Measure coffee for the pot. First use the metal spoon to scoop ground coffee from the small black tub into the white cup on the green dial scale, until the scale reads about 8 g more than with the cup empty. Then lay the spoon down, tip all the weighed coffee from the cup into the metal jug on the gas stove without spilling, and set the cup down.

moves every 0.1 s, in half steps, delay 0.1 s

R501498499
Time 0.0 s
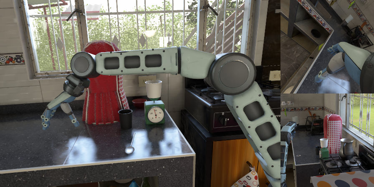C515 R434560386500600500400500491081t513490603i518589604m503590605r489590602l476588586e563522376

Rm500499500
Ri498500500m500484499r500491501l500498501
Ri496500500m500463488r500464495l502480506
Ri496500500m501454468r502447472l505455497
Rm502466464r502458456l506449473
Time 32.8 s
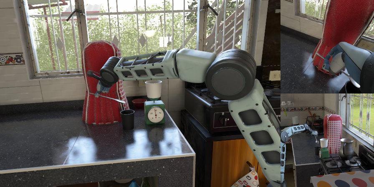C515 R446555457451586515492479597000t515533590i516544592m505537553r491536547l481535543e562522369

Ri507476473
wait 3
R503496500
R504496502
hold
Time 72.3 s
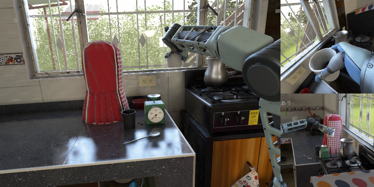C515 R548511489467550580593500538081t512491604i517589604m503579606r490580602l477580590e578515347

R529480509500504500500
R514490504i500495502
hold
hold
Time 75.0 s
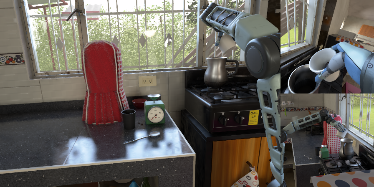C515 R618497503521583552592465519081t512489603i517589604m503579606r490580602l477580590e592511376

R516496499496500496500i501495502m501496500
hold
hold
hold
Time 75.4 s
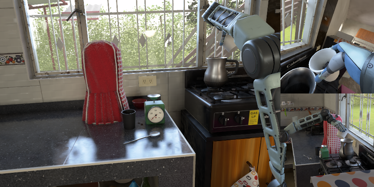C515 R621497503523584549591463520081t512490603i518589604m504579606r490580602l477580590e591511377

hold
hold
R501496499497500497500
R499496501493500495500
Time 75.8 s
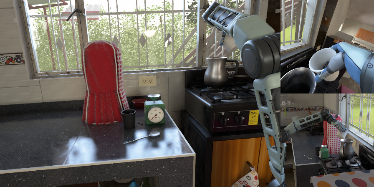C515 R621497503524584549591463520081t512490603i518589604m504579606r490580602l477580590e591511378

R496498504488500489500
R496500504482500483500
R494500505477502480500
R492500509473502479500
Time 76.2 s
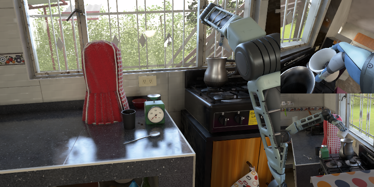C515 R620497504532586540587457524081t512490604i518590604m504579606r490580602l477580590e585514383

R494500511472500477500t501512503i499495502m499495500
R492500509473500476500
R491500508473500476500
R490502509472500477500
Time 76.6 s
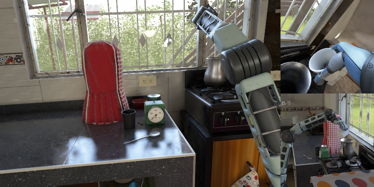C515 R618497506547585521578448534081t513490604i517590604m503579606r490580602l477580590e579518392

R492502509472500477500
R492504509473500476500
R492506509473500476500
R491508511473500476500
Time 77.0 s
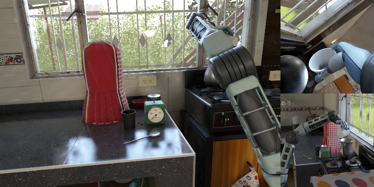C515 R616498508562578504568443546081t513490604i517590604m503579606r490580602l477580590e574522399

R491508511473500476500
R489506512472500477500
R492506512472500477500
R492508512473500476500
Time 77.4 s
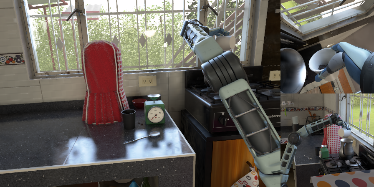C515 R614500511575565488558443558081t513490604i517590604m503579606r490580602l477580590e569526404

R488508511473500476500t499512503i501494502m501495500
R489508512473500476500
R491508511472500477500
R491508511472500477500
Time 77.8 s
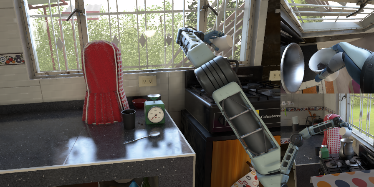C515 R612502514585546476548447570081t513490603i518590604m504579606r490580602l477580590e565530408

R492508509473500476500
R492508509473500476500
R492508509473500476500
R492508509473498476500
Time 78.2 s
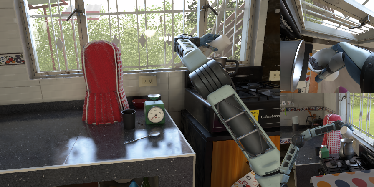C515 R609503516592524469539455580081t512490603i518590604m504579606r490580602l477580590e561533409

R494510508472500477500
R497508505473500479500
R498508504474500477500
R497506503473500476500
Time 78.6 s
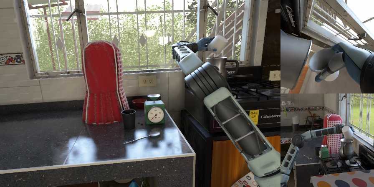C515 R608505518594501466532467589081t512490603i518590604m504579606r490580602l477580590e557535408

R498506504476500479500
R499504501480500483500
R500502500485500489500
R501500499491500492500
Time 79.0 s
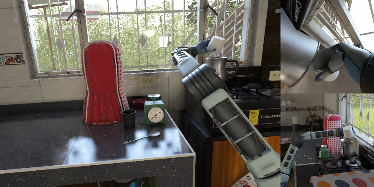C515 R607506519593481468528478593081t512490603i518590604m504579606r490580602l477580590e555536406

hold
hold
hold
Rt501512503i500495502m499495500
hold
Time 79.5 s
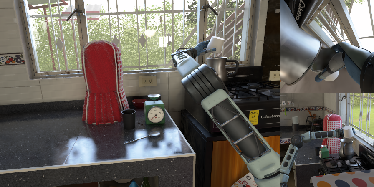C515 R607506519592478468527480594081t512490603i518589604m504579606r490580602l477580590e555536406

hold
hold
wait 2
R506496497
hold
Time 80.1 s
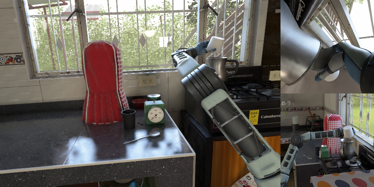C515 R607506519592478468527480594081t513491604i518590604m503579606r490580602l477580590e555536406

hold
hold
R502496496503500503500
R503496495508500506500t499510503
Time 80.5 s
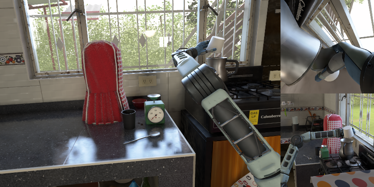C515 R607506519592479468528480594081t513491604i518590604m503579606r490580602l477580590e555535406

R506494495512500511500
R507492493518500517500
R509488492524500521500
R508488491528500523500
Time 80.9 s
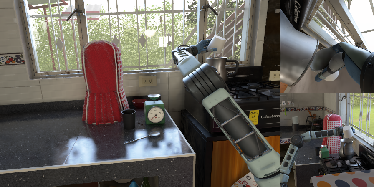C515 R608505518594494466530470591081t513491604i518590604m503579606r490580602l477580590e557535407

R509488489527500524500
R511488488527500524500
R511486488527500524500
R509488489530500524500
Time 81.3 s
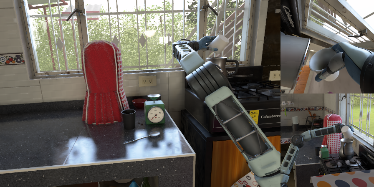C515 R609504516593517468537458583080t512491604i518590604m503579606r490580602l477580590e560533408

R512488489530500524500
R512488487527500524500
R514486485528500526500
R514486485528500523500
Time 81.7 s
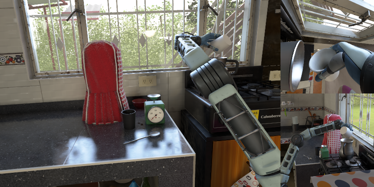C515 R611502514588541474545449573080t512491604i518590604m503579606r490580602l477580590e564530407

R515486484528500523500
R515486484528500526500
R515486484528500526500
R515488484527500524500
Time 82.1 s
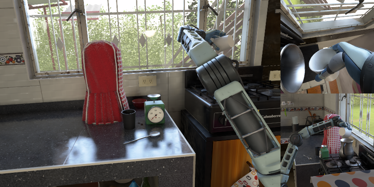C515 R613501511578561485556444561080t512491604i518590604m503579606r490580602l477580590e569527404

R514488482527500524500
R515488484527500524500
R515488484530500524500
R514488485530500524500
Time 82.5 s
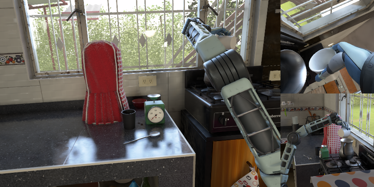C515 R616499509565576500566443549080t512491604i518590604m503579606r490580602l477580590e573523399

R514488485527500524500
R514490485527500524500
R508490485527500524500
R499490484528498526500
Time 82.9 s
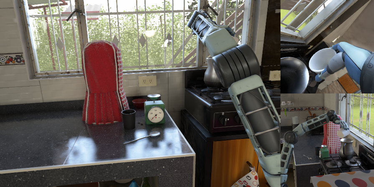C515 R617497507551585517576447537080t512491604i518590604m503579606r490580602l477580590e578519393

R484492485528496526500
R467494487527496524500
R451498487527494524500
R437502487527492524500i499495502m501494500
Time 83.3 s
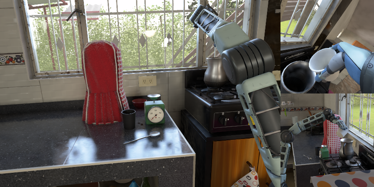C515 R609497505533587537584455530080t512491604i518590604m503579606r490580602l477580590e582515384

R431504486526492525500
R427508487526490525500
R426512486526490525500
R424514485524492527500
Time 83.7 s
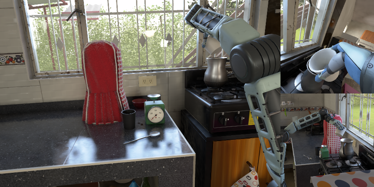C515 R592499503514582555590466528081t512491604i517589604m504579606r490580602l477580590e584513374

R424516485524492527500
R424518485524490527500
R422518482523490528500
R425518479523492528500
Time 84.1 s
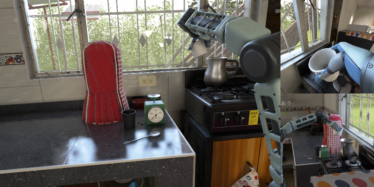C515 R574503501494572569594480529081t512490604i517589604m504579606r490580602l477580590e587511366

R421520477523490528500e510496464
R419524476521490529500e504500462
R420528470518490527500e491504460
R416532463516488521500e481508455
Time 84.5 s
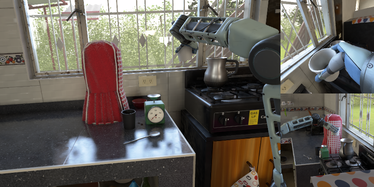C515 R556508496475557578594495534081t512491604i517589604m504579606r490580602l477580590e587511357

R419538460511488515500e476510455
R423546459505490509500e474512459
R425554455503490506500e474512459
R429560454500488503500e475514460
